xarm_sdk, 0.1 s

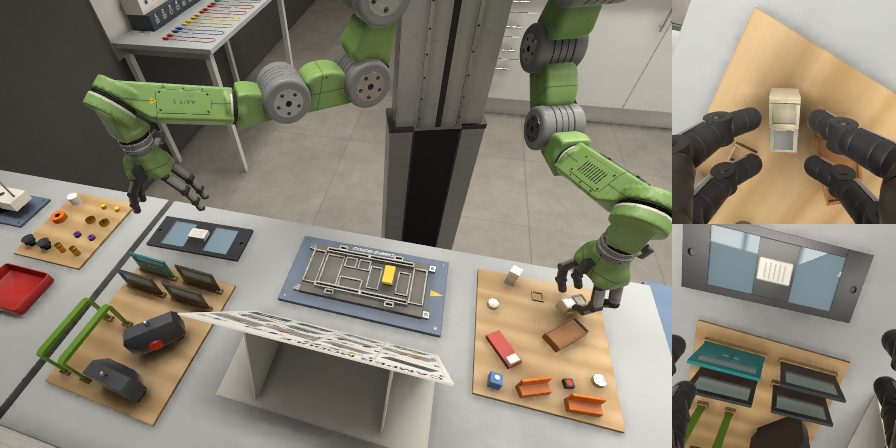R 250 -670 202, 0 0 -100, 0 100 0, 126, tips 18 -74 147, 18 74 147, -18 74 147, -18 -74 147. L 444 212 68, 0 1 -100, 98 21 0, 30, tips 18 23 146, 18 -23 147, -18 -23 147, -18 23 147. Base. Camera 852 -251 776, -67 -5 -74, 0 100 -6
right.set_servo_cartesian([250.0, -670.3, 201.7, 179.9, -0.1, 180.0])
right.set_gripper_position(850)
right.move_thumb(18.4, -73.8, 146.7)
right.move_index(18.4, 73.7, 146.7)
right.move_middle(-18.4, 73.7, 146.7)
right.move_ring(-18.4, -73.7, 146.7)
left.set_servo_cartesian([444.3, 211.7, 67.7, -180.0, -0.4, 102.2])
left.set_gripper_position(201)
left.move_thumb(18.4, 22.9, 146.3)
left.move_index(18.4, -22.9, 146.5)
left.move_middle(-18.4, -23.2, 146.6)
left.move_ring(-18.4, 23.0, 146.5)
base.move(0.0, 0.0, 0.0)

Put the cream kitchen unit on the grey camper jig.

right.set_servo_cartesian([249.9, -670.2, 201.6, 180.0, -0.1, 180.0])
right.move_index(18.4, 73.6, 146.7)
right.move_middle(-18.4, 73.6, 146.7)
left.set_servo_cartesian([444.9, 211.6, 61.3, -180.0, 0.0, 102.2])
left.set_gripper_position(200)
left.move_thumb(18.4, 22.3, 146.3)
left.move_index(18.4, -22.9, 146.4)
left.move_middle(-18.4, -22.8, 146.5)
left.move_ring(-18.4, 22.7, 146.4)
base.move(0.2, -0.1, 0.0)
